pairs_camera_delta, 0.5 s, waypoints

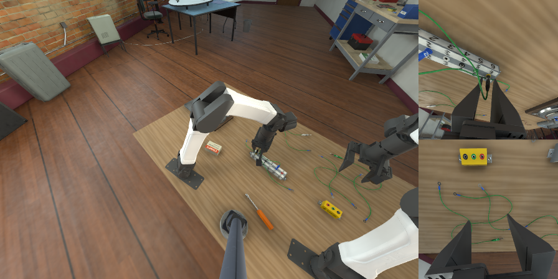R 560 139 546, -1 59 81, -81 -47 34, 75. L 236 61 690, 12 40 91, -87 -40 29, 22. Camera 637, 0 -60 -80

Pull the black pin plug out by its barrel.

R: position x=+0 y=+0 z=+0 | L: rotation rx=-0.1 ry=+0.0 rz=+0.1 grip=-22
